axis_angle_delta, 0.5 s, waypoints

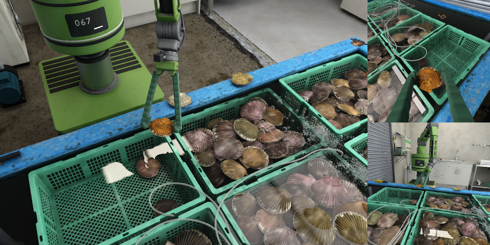R 639 97 489, 50 -37 -79, -59 -81 1, 88. Camera 1275 -131 1222, -61 30 -73, 45 90 0

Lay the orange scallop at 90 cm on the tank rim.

position: -3.2 14.6 -0.3; rotation: 0.01 0.00 1.00 32.7; gripper: 8.5
